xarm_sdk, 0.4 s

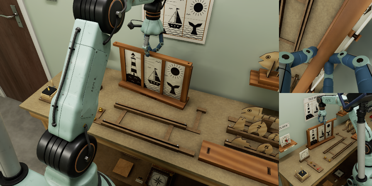R 516 -23 276, -8 1 -100, 99 -11 -8, 19, tips 0 -24 147, 7 12 142, -7 12 142. Base. Camera -248 -314 754, 68 31 -66, 40 -91 -1
arm.set_servo_cartesian([515.5, -23.4, 276.1, -175.2, -0.3, 83.8])
arm.set_gripper_position(113)
arm.move_thumb(0.0, -24.5, 147.1)
arm.move_index(7.0, 12.0, 141.8)
arm.move_middle(-7.2, 12.0, 142.1)
base.move(0.0, 0.0, 0.0)

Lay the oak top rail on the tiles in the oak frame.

arm.set_servo_cartesian([549.3, -24.6, 275.7, -175.3, -0.3, 83.9])
arm.set_gripper_position(20)
arm.move_thumb(0.0, -8.5, 140.1)
arm.move_index(4.9, 2.9, 138.8)
arm.move_middle(-5.0, 3.0, 139.0)
base.move(-0.1, -0.1, 0.0)
